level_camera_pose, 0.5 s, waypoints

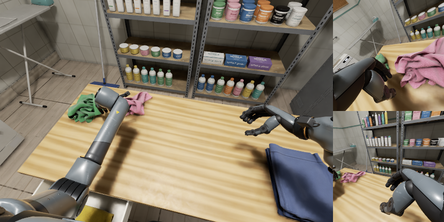R 277 443 311, -64 76 9, 13 0 99, 45, tips 16 16 123, 26 77 125, 6 78 124, -15 78 121. L -290 626 520, 0 100 0, 67 0 -74, 30, tips 17 -24 123, 26 -70 125, 6 -71 125, -15 -71 121. Base. Head 8 50. Camera 1496, 0 77 64, 100 0 0
R569611328436576509513500599045t500500500i500500500m500500500r500500500 L427657380500600500567500426030t500500500i500500500m500500500r500500500 B500500500 E500500

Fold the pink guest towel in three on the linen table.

Rt500501500 L428660380499600500588501452026t500499500i500502500m500501500r500501500
